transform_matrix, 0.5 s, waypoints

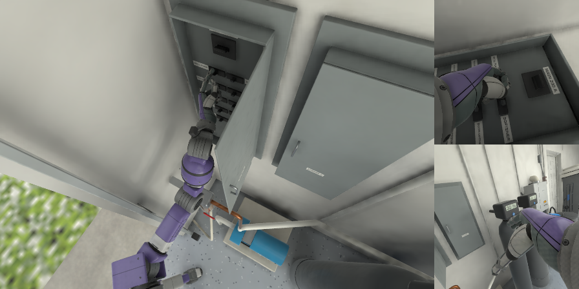R 317 -283 1485, 37 73 -57, 93 -22 30, 96, tips 15 -12 123, 21 106 124, 4 106 125, -13 107 122. L 537 619 1611, 86 30 40, 28 -95 12, 0, tips 33 -78 95, 29 -109 121, 5 -40 64, -10 -37 59. Camera 426 132 2187, 4 44 -90, 96 -27 -9
right matrix: -0.095 0.926 0.366 0.317 0.642 -0.224 0.733 -0.283 0.761 0.305 -0.573 1.485; gripper: 0.096; thumb: 0.015 -0.012 0.123; index: 0.021 0.106 0.124; middle: 0.004 0.106 0.125; ring: -0.013 0.107 0.122
left matrix: -0.420 0.279 0.863 0.537 -0.007 -0.953 0.304 0.619 0.907 0.122 0.402 1.611; gripper: 0.000; thumb: 0.033 -0.078 0.095; index: 0.029 -0.109 0.121; middle: 0.005 -0.040 0.064; ring: -0.010 -0.037 0.059

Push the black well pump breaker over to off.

right matrix: -0.094 0.926 0.366 0.317 0.642 -0.225 0.733 -0.283 0.761 0.304 -0.573 1.485
left matrix: -0.425 0.275 0.863 0.540 -0.010 -0.954 0.299 0.624 0.905 0.118 0.408 1.586; index: 0.028 -0.110 0.122
